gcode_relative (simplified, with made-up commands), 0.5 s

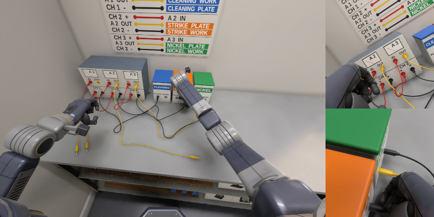R 705 -134 37, 49 24 -84, -20 -90 -38, 7, tips 17 31 106, 18 63 107, 6 43 74, -10 40 66, -21 39 59. L 472 271 180, 47 -15 -87, -88 0 -48, 10, tips 18 -29 107, 18 -65 108, 6 -44 74, -10 -40 66, -21 -39 60. Base. Head 0 46. Camera 114 1 581, 70 0 -72, 0 -100 0

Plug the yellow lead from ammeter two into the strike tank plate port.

T1 G91 G1 X-67.9 Y-2.6 Z43.8 A-6.3 B3.5 C14.4 S10.1
T1 M100 (thumb) 0.5 -1.5 0.0
T1 M100 (index) 0.2 1.8 0.1
T2 G91 G1 X0.0 Y0.0 Z0.0 A0.0 B0.0 C0.0 S9.8
